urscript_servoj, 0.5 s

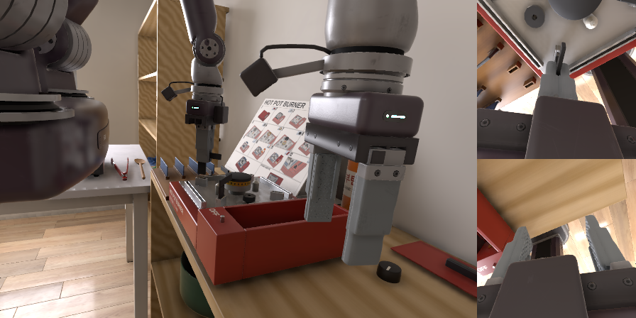R joints 23 2 44 102 0 31 -8, 350 -313 149, 0 0 -100, -26 -97 0, 69. L joints -19 26 8 129 0 18 -26, 346 90 128, -1 0 -100, -71 -71 0, 3. Torso joints 721. Base. Camera 158 -492 262, 41 88 -22, 91 -41 7
servoj([0.4026, 0.0395, 0.7704, 1.7871, -0.0066, 0.5466, -0.1355]) # right
rq_move(68) # right
servoj([-0.3315, 0.4559, 0.1319, 2.2460, 0.0046, 0.3117, -0.4602]) # left
rq_move(247) # left
set_torso([0.721])
set_base([0.000, 0.000, 0.0000])

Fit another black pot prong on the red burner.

servoj([-0.3370, 0.4656, 0.1391, 2.2442, 0.0047, 0.2952, -0.4522]) # left
rq_move(255) # left
set_base([0.000, 0.000, -0.0001])
